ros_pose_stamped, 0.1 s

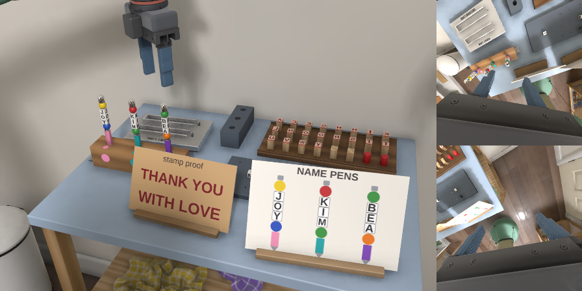R 717 -255 328, 0 0 -100, 0 -100 0, 110. L 732 314 232, 0 0 -100, -41 -91 0, 60. Camera 154 -184 553, 71 46 -54, 52 -85 -3
right_pose: {position: {x: 0.7171, y: -0.2549, z: 0.3282}, orientation: {x: 1.000, y: 0.000, z: -0.001, w: 0.001}}
right_gripper: {position: 0.1100}
left_pose: {position: {x: 0.7318, y: 0.3144, z: 0.2323}, orientation: {x: 0.978, y: -0.208, z: 0.002, w: 0.002}}
left_gripper: {position: 0.0595}

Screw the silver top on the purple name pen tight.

right_pose: {position: {x: 0.7173, y: -0.2550, z: 0.3278}, orientation: {x: 1.000, y: 0.000, z: -0.001, w: 0.000}}
left_pose: {position: {x: 0.7210, y: 0.3125, z: 0.2569}, orientation: {x: 0.992, y: -0.126, z: 0.002, w: 0.002}}
left_gripper: {position: 0.0592}
